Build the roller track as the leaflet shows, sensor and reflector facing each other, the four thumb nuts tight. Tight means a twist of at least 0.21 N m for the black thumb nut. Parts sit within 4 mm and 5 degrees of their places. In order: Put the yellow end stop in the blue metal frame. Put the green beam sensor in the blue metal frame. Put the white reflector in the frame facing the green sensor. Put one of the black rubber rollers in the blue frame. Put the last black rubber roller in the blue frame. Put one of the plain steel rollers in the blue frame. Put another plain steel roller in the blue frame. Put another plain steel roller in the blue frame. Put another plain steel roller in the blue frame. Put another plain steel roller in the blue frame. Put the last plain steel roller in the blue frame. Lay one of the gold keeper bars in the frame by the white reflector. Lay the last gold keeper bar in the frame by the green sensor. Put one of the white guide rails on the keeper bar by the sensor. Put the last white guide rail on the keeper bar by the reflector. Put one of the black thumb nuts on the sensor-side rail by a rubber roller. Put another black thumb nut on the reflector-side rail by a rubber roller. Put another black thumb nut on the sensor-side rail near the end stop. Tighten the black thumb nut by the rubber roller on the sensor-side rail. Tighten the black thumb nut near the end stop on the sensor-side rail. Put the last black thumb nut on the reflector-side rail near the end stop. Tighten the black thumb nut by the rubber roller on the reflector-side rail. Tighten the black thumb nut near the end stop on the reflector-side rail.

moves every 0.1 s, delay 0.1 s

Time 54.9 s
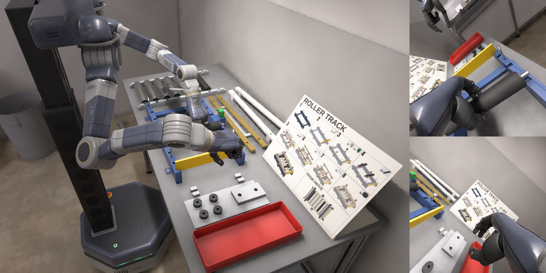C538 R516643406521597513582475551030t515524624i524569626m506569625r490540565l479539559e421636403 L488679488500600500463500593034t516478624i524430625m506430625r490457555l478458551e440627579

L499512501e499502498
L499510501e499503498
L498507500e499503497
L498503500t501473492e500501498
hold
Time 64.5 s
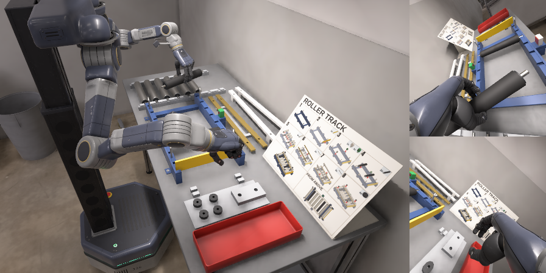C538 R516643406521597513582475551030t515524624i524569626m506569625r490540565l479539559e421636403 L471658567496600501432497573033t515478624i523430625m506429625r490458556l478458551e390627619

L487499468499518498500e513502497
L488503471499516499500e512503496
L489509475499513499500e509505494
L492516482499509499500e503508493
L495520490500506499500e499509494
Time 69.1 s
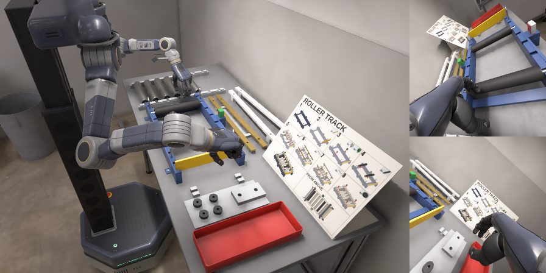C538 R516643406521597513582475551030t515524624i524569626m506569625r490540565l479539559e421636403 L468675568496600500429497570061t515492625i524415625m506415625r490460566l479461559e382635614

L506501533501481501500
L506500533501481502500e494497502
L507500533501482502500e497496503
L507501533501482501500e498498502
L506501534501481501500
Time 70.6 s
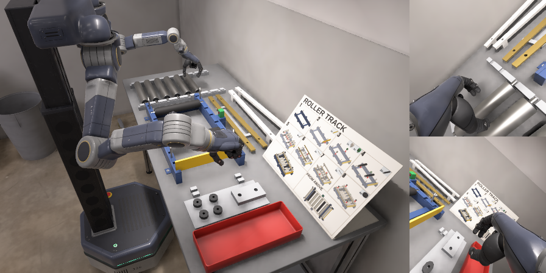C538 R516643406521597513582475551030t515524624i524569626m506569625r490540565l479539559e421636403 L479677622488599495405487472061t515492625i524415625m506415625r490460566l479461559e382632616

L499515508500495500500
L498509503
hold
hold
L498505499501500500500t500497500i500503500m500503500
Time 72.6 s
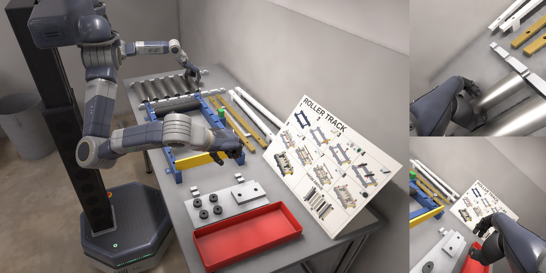C538 R516643406521597513582475551030t515524624i524569626m506569625r490540565l479539559e421636403 L477693626487599495408486463034t515478624i523429625m506429625r490460563l479461557e382638611

L499469499t502473492r500500497l501500498
L500456495500501499500r500500497l500500498
L500449488499503498500i498515496r500500497l500500498
L501450477498506497500e502487510
L502457468498508496500r500499497l500499498e502490508
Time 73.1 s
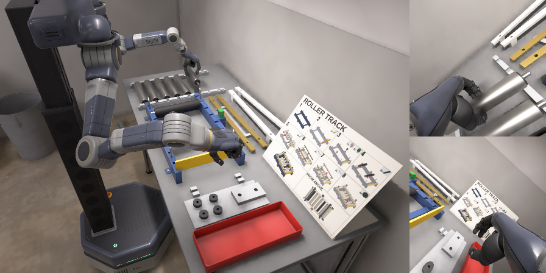C538 R516643406521597513582475551030t515524624i524569626m506569625r490540565l479539559e421636403 L478674622489599495407488466034t515478624i524430625m506430625r490460559l479461554e381634615

L503465460497510494500e503496503
L504471455497512493500e503501500
L503477452496513493500r499499499l500499499e504504497
L503481450496513493500e505505496
L504485449496513492500e507506494
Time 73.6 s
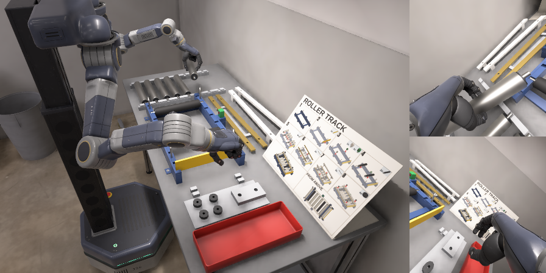C538 R516643406521597513582475551030t515524624i524569626m506569625r490540565l479539559e421636403 L481657596501599490401500489034t515479624i524430625m506430625r490459557l478459552e383633616

L504488448496513492500t503473492r500498499l500499499e508508493
L504490448496513492500e509508493
L504492448496513492500e510508492
L504493448496513492500e511509491
L503494448496513492500e512509490
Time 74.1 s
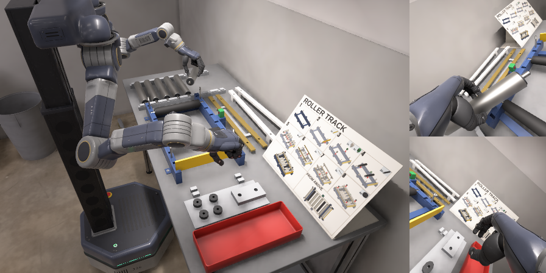C538 R516643406521597513582475551030t515524624i524569626m506569625r490540565l479539559e421636403 L485653567512598482402515513034t515479624i524430625m506430625r490457556l478458551e388637612

L503496448496514492500e513508490
L504497448496514491500e514508489
L504498448496513491500e515507488
L503498449496513492500e517506488
L503498449496513492500e519505488
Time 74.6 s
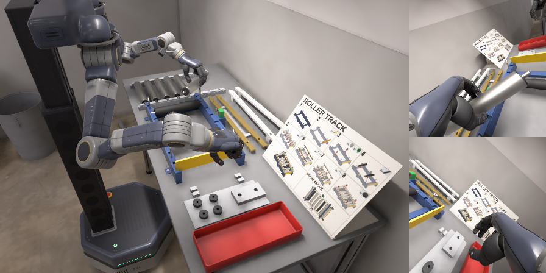C538 R516643406521597513582475551030t515524624i524569626m506569625r490540565l479539559e421636403 L489652538521594472412530536034t515479624i524430625m506430625r490457556l478458551e397641606

L504499449496513492500e521503488
L504499448496513492500e522501487
L504498449495514491500e524499487
L504498449495514491500e526497487
L505499450496513491500e529495486
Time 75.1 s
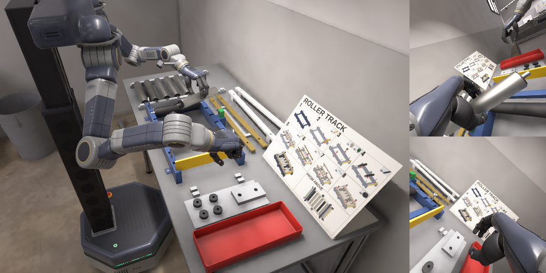C538 R516643406521597513582475551030t515524624i524569626m506569625r490540565l479539559e421636403 L493652509525588459429546554034t515479624i524430625m506430625r490457556l478458551e410641599

L505498449496513491500e531492484
L505498449496513492500e534488483
L504499449496513492500e536482483
L504502450495513491500e537480480
L505504454496512491500e527491472
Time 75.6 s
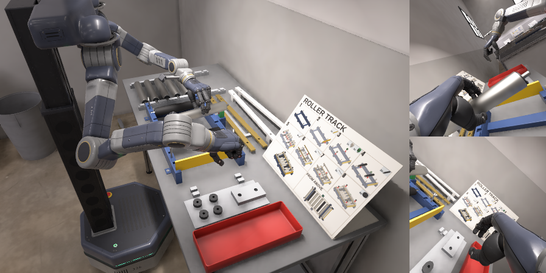C538 R516643406521597513582475551030t515524624i524569626m506569625r490540565l479539559e421636403 L496653482526582448450557565034t515479624i524430625m506430625r490457556l478458551e425636592

L506507458496510492500e513507462
L505512462496509494500
L503518468497509494500
L501522478498506495500
L500524489498503498500
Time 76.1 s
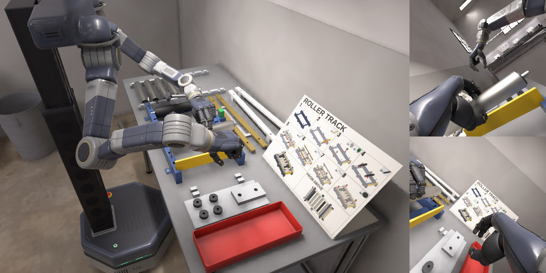C538 R516643405521597513582475551030t515524624i524569626m506569625r490540565l479539559e421636403 L499661461525575439470566569034t515479624i524431625m506430625r490457556l478458551e431640572

L500517498499501499500
L499506501
hold
hold
hold
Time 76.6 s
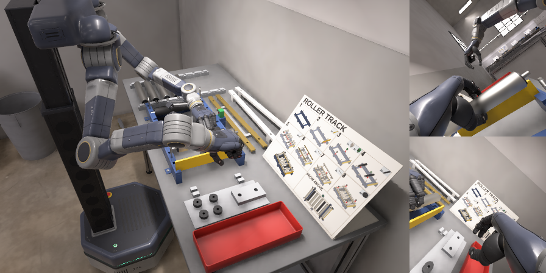C538 R516643406521597513582475551030t515524624i524569626m506569625r490540565l479539559e421636403 L500667459525574438472567569034t515479624i524431625m506431625r490457556l478458551e428644565

L498498501
hold
L497498502
hold
hold
hold
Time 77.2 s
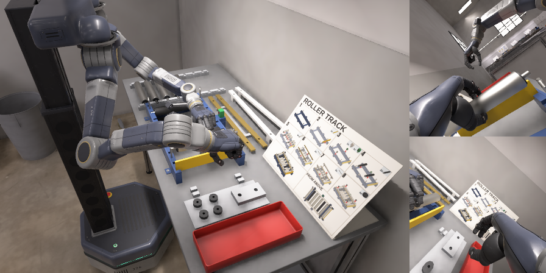C538 R516643406521597513582475551030t515524624i524569626m506569625r490540565l479539559e421636403 L499667459525574438472567569034t515479624i524431625m506431625r490457556l478458551e428644565

L499506501
L500515501
L499521500
L500521500
L499520500
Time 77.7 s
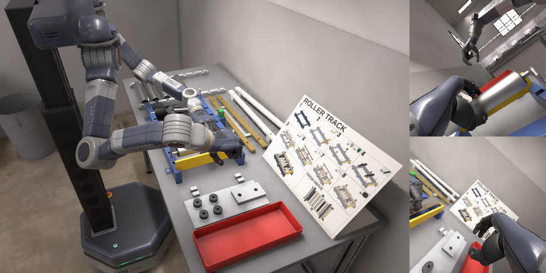C538 R516643406521597513582475551030t515524624i524569626m506569625r490540565l479539559e421636403 L499676459525575438472567569034t515479624i524431625m506431625r490457556l478458551e425647561

L499518501
L499515501
L499513501e500500494
L499510501e501499495
L498507501e500500495
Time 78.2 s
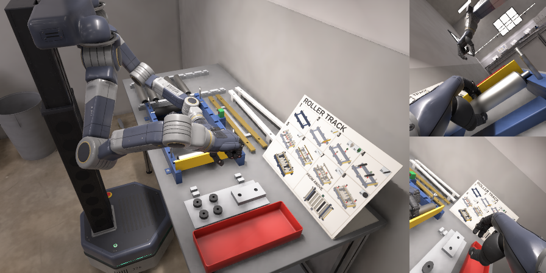C538 R516643406521597513582475551030t515524624i524569626m506569625r490540565l479539559e421636403 L500684459525574438472567569034t515479624i524431625m506431625r490457556l478458551e424648557

L498503501e500500497
Le501499499
hold
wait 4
L500497501
hold
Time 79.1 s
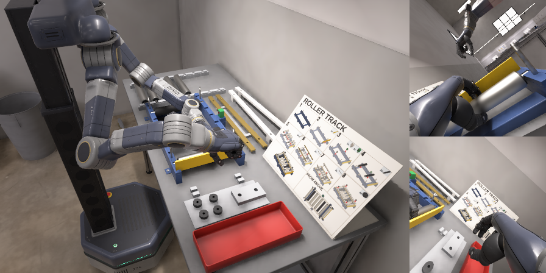C538 R516643406521597513582475551030t515524624i524569626m506569625r490540565l479539559e421636403 L500686459525575438472567569034t515479624i524431625m506431625r490457556l478458551e424648556

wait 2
L498499501t501485497i499507498m500506498
Lt499500500i500501500m500501500
Lt500501500i500498500m500498500
Lt500502500i500497500m500497500
Lt501502500i500496500m500496500
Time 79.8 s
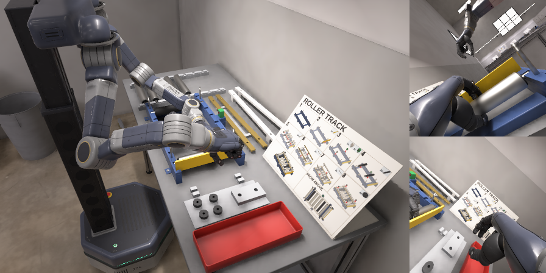C538 R516643406521597513582475551030t515524624i524569626m506569625r490540565l479539559e421636403 L500686459525574438472567569038t515483625i524430625m506429625r490457556l478458551e424648556

Lt500502500i500496500m500496500
hold
hold
hold
L498500501
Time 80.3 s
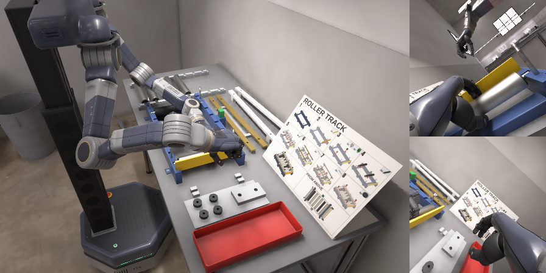C538 R516643406521597513582475551030t515524624i524569626m506569625r490540565l479539559e421636403 L500686459525574438472567569044t515485625i524425625m506425625r490457556l478458551e424648556

hold
hold
hold
L496488510t500507499i500491500m500491500r500502504l500502504
L492476521t500508499i500490500m500490500l500501503
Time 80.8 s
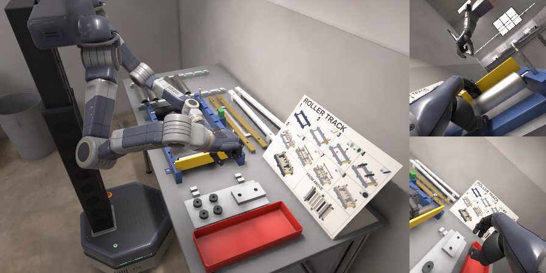C538 R516643406521597513582475551030t515524624i524569626m506569625r490540565l479539559e421636403 L499686459525575438472567569045t515485625i524425625m506425625r490457556l478458551e423648556

L489470532500498501500t500506500r500502506l501502505e488505539
L486470540501496502500l500500503e485504543
L486475546501493504500r500500504l500500503e479503543
L486481549502491506500r500500502l500500502
L487487551503489508500t500499500r500500502
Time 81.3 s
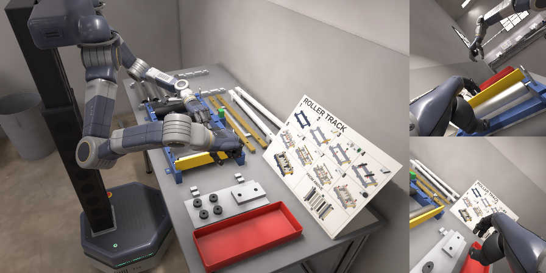C538 R516643406521597513582475551030t515524624i524569626m506569625r490540565l479539559e421636403 L493671480527576441464565567062t515492625i524415625m506415625r490459563l478460557e415650576

L488491552504487508500r500500502l501500501
L489493553504486508500l501500501
L490495553504486509500
L490498554504485510500l500501501e463508501
L490500554505485510500
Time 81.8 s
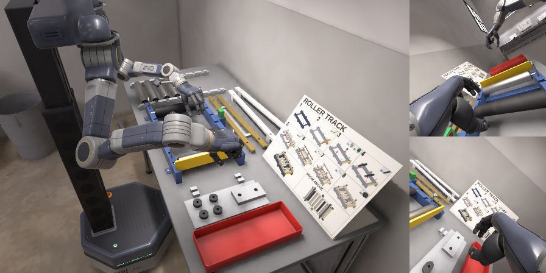C538 R516643406521597513582475551030t515524624i524569626m506569625r490540565l479539559e421636403 L487667511529584455436552556061t515492624i524415625m506415625r490459566l479460559e390655586

L490500555505485510500
L490500555505485510500
L490501555505485510500
L490501554505485510500e484499500
L490501555505484510500e488498504
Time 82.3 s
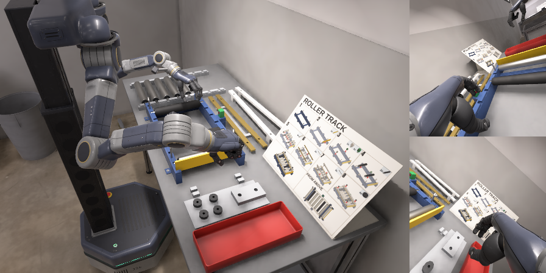C538 R516643406521597513582475551030t515524624i524569626m506569625r490540565l479539559e421636403 L482667537525591468416538540061t515492624i524415625m506415625r490459566l478461559e378657582

L490501555505484510500e491497507
L490501555504485510500
L490500555504485510500
L491500554505485509500
L491500554505485509500
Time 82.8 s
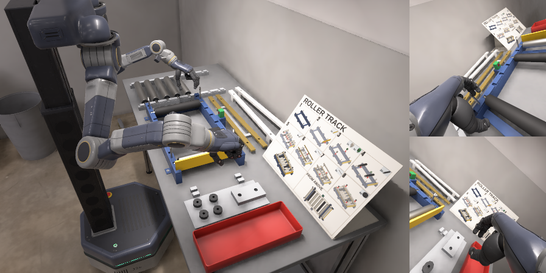C538 R516643406521597513582475551030t515524624i524569626m506569625r490540565l479539559e421636403 L476667567516597481403519515061t515492624i524415625m506415625r490459566l478461559e373656585

L491500554504484509500
L491500554504484509500e502489522
L491501553504485509500e502487524
L491502553505485509500
L490506552505485509500
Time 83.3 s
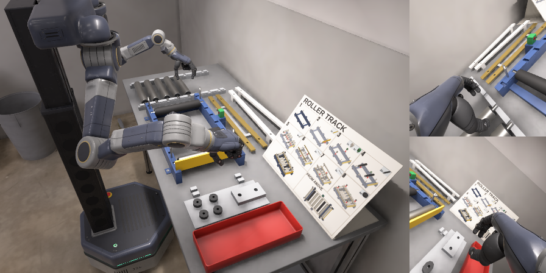C538 R516643406521597513582475551030t515524624i524569626m506569625r490540565l479539559e421636403 L471668597503600491401502487061t515492624i524415625m506415625r490459566l478461559e373651595

L490510550504485509500
L491517543503487507500
L492522533503490505500e498498503
L493526520502494503500
L495525509
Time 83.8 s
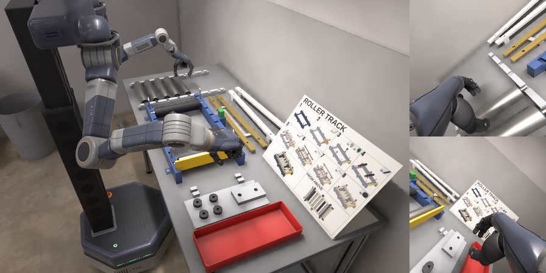C538 R516643406521597513582475551030t515524624i524569626m506569625r490540565l479539559e421636403 L466677619491600496407491464061t515492624i524415625m506415625r490459566l478461559e373647600

L497516501501499501500
hold
hold
L499500500
L499501500t500496500i500505500m500504500
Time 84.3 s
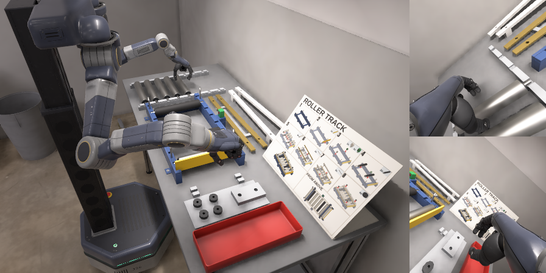C538 R516643406521597513582475551030t515524624i524569626m506569625r490540565l479539559e421636403 L465682620490599497408490463061t515492624i524415625m506415625r490459566l478461559e372649598

L498506501499501500500t500495500m500505500
L497511501i500505500m500505500
L497514500t500496500i500505500m500505500
L497515499t500496500i500505500m500505500
L497514500t500496500i500505500m500505500
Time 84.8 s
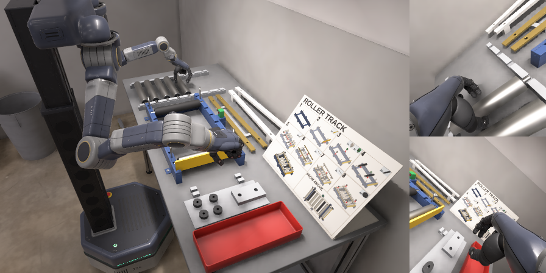C538 R516643406521597513582475551030t515524624i524569626m506569625r490540565l479539559e421636403 L464687620490599496407489464048t515486625i524423625m506422625r490459566l478461559e371650596

L498512500t500496500i500505500m500505500
L498510500t500496500i500505500m500505500
L498509499t500496500i500504500m500505500
Lt500495500i500499500m500499500
Lt500499500i500501500m501500500
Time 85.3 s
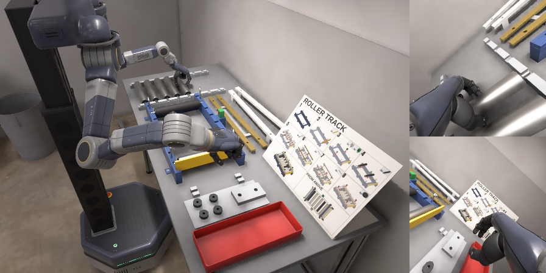C538 R516643406521597513582475551030t515524624i524569626m506569625r490540565l479539559e421636403 L464693620490599496408489464037t515481625i524428625m506429625r490459566l478461559e371652592

Lt500490498i499506499m500505498r500500499l501500499
Lt501480495i499511498m500511497r500500497l501500497
L499500501t502473492i498514496m499513495
Lm499512496r500500497l501500497
L499497501t502473492i498514497m499513496r500500497
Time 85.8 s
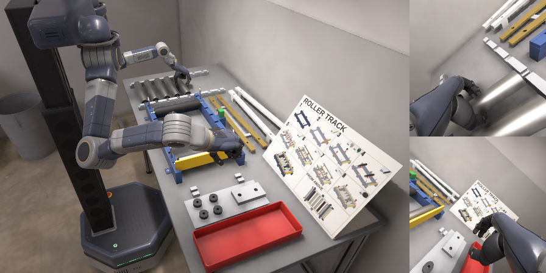C538 R516643406521597513582475551030t515524624i524569626m506569625r490540565l479539559e421636403 L464694620490599496407489464033t515478624i523430625m506429625r490460563l479461557e371652592

L499484500i499514497l500500498e499495508
L499469499m500514496r500500497l500500498e501491514
L500456494500502499500e503489518
L502449486499504499500r500499497l500499498
L504451475499508499500
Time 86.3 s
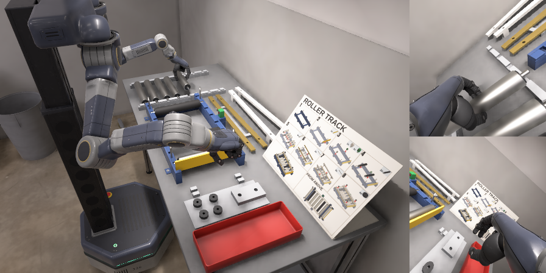C538 R516643406521597513582475551030t515524624i524569626m506569625r490540565l479539559e421636403 L464677617491599496406490466033t515478624i524429625m506429625r490459559l479461553e371648599

L506459465499511499500
L507468457499513498500r499499498l500499499
L507474453499514498500e514494509
L508479451499515498500e516494508
L508483449499516498500e519495506
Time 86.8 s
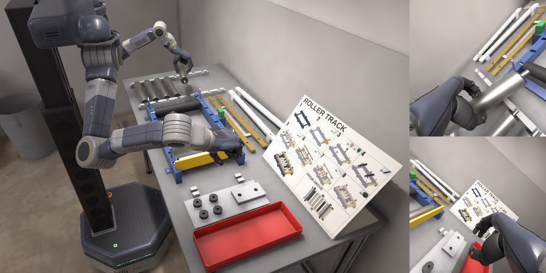C538 R516643406521597513582475551030t515524624i524569626m506569625r490540565l479539559e421636403 L469661595493600497401493490033t515478624i524430625m506429625r490458556l478459552e379645604

L508487448499516498500e521497504
L508490447498516498500e523497503
L509492447498516498500e525496502
L509494447499516497500e526496500
L508495447499516497500e528496498
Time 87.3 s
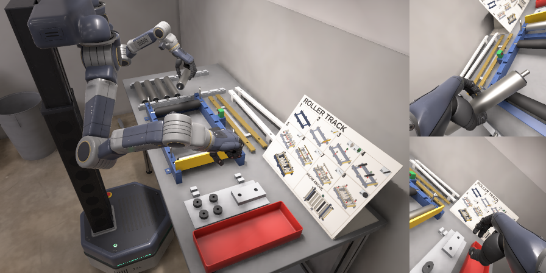C538 R516643406521597513582475551030t515524624i524569626m506569625r490540565l479539559e421636403 L474656569495600497402496518033t515478624i524430625m506429625r490458556l478459551e389643606

L508496448498516498500e530496496
L509497448498516498500e531495494
L508498447499516497500e532494491
L508498447499516497500e533493489
L508498448498517497500e533492487
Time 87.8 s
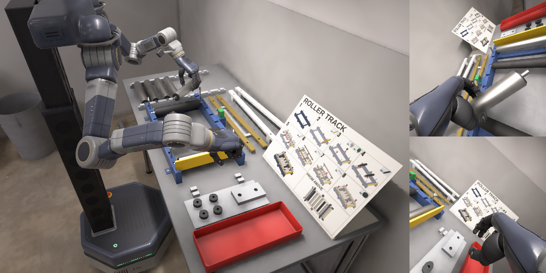C538 R516643406521597513582475551030t515524624i524569626m506569625r490540565l479539559e421636403 L480656539498600496411500547033t515478624i524430625m506429625r490458556l478459551e406640603

L508498448498517497500e534490485
L508498448498516497500e534489481
L509497448498516497500e533489478
L509497448499516497500e532488475
L508498448499516497500e531487472
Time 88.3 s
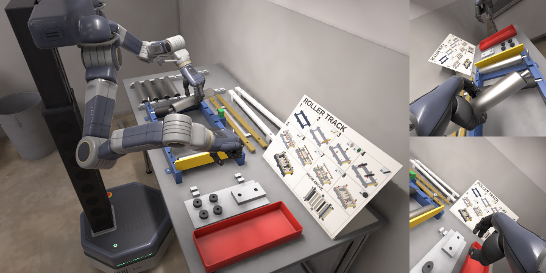C538 R516643406521597513582475551030t515524624i524569626m506569625r490540565l479539559e421636403 L486656510501600494431505572033t515478624i524430625m506430625r490458556l478459551e425635594

L509499448498516497500e529486470
L509501449498516497500e526487468
L508503451498515498500e522488466
L507509458498513498500e515492467
L507515466498511498500e509496471
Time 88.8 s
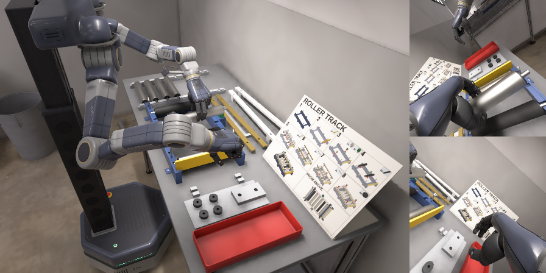C538 R516643406521597513582475551030t515524624i524569626m506569625r490540565l479539559e421636403 L492658482502600491455509589033t515478624i524430625m506430625r490458556l478459551e440627577

L504520479499507498500e503501480
L502521490499503498500t504473492m499514495r500499499l500499499e499505489
L500514498
L499504501
hold
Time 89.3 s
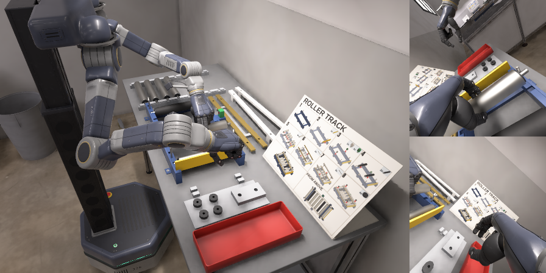C538 R516643406521597513582475551030t515524624i524569626m506569625r490540565l479539559e421636403 L494667473503599490464510593033t516478624i524430625m506430625r490457555l478458551e442628567

L499498501500500500500
L499498501
Lt501473492m500513495
hold
hold
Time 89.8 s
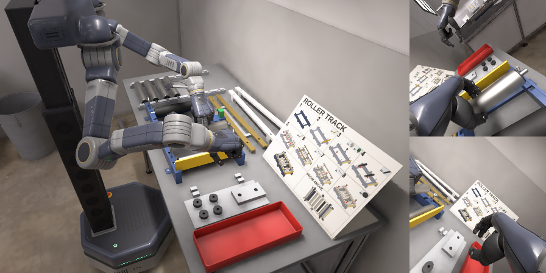C538 R516643406521597513582475551030t515524624i524569626m506569625r490540565l479539559e421636403 L494667473503599490464510593033t516478624i524430625m506430625r490457555l478458551e442628567

L498497501
hold
L499497501
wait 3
L498506500500500499500
L498515500
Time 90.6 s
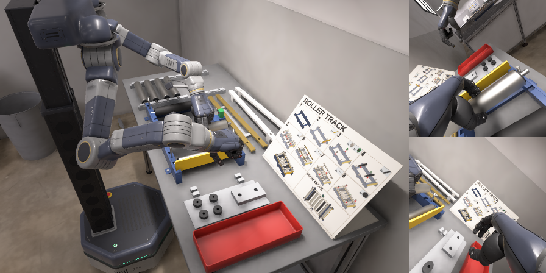C538 R516643406521597513582475551030t515524624i524569626m506569625r490540565l479539559e421636403 L494667473504599490463511592033t516478624i524430625m506430625r490457555l478458551e442629568

L498522500501501499500
L498522500501501498500
L498521501
L499518501
L499516501
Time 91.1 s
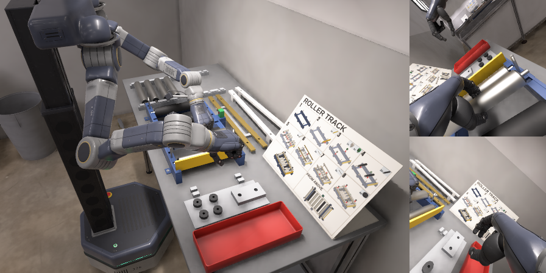C538 R516643406521597513582475551030t515524624i524569626m506569625r490540565l479539559e421636403 L494680473505599491464510593033t516478624i524430625m506430625r490457555l478458551e439633566

L498513500
L498510500
L499507500
L499503501
hold
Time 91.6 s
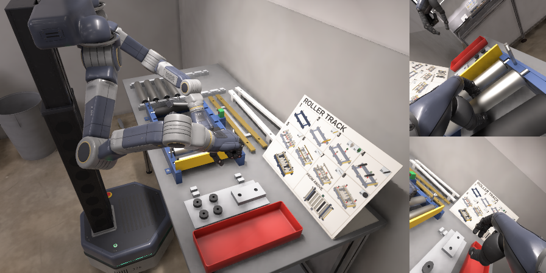C538 R516643406521597513582475551030t515524624i524569626m506569625r490540565l479539559e421636403 L494686473505599491464510593033t516478624i524430625m506430625r490457555l478458551e437635564

hold
Lt501477494i499512497m499511496
Lt500490498i499505499m500505498
Lt500501500i500499500m500499500
Lt500502500i500498500m500498500
Lt500502500i500497500m500497500
Lt500503500i500496500m500496500
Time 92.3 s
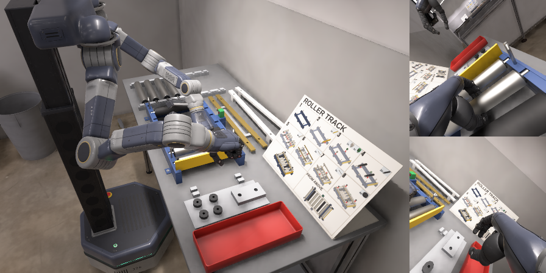C538 R516643406521597513582475551030t515524624i524569626m506569625r490540565l479539559e421636403 L494686473505599491464510593039t516481625i524427626m506428625r490457555l478458551e437635565

Lm500495500r500501504l501501503
Lt500501500l500501503
L499498501m500496500r500502507l501502506
L498488501m500496500r500501504l500501503e504494504
L497476502t499499500l500500503
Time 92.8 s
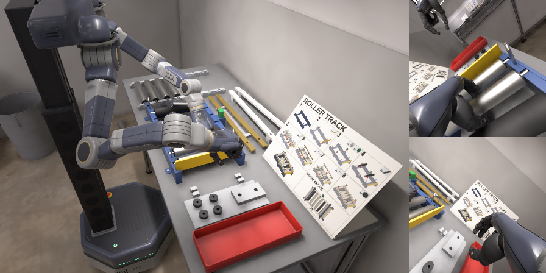C538 R516643406521597513582475551030t515524624i524569626m506569625r490540565l479539559e421636403 L494684473506599491464511593044t516483625i524424626m506423625r490460562l478460556e438634565

L497469503m500501500r500500502l500500502
L498469502
L499480501r500500502
L498493501r500500502l501500501
hold
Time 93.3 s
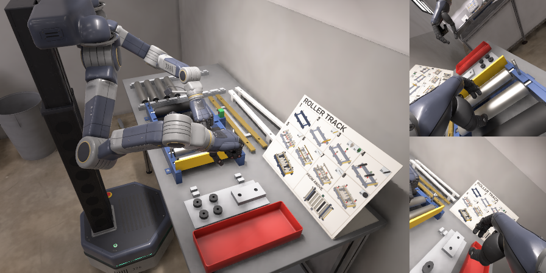C538 R516643406521597513582475551030t515524624i524569626m506569625r490540565l479539559e421636403 L493673474506599491464510593043t515482625i524424626m506424625r490460565l478460558e440631568

hold
L499499500l500501501
hold
hold
B499500506
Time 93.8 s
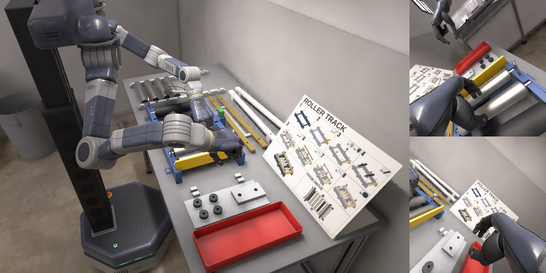C538 R516643406521597513582475551030t515524624i524569626m506569625r490540565l479539559e421636403 L493673474505599491464510593043t515482625i524424626m506424625r490460566l478461560e440631568

B498499517
B496498532
B494497545
B493496557
B492495565
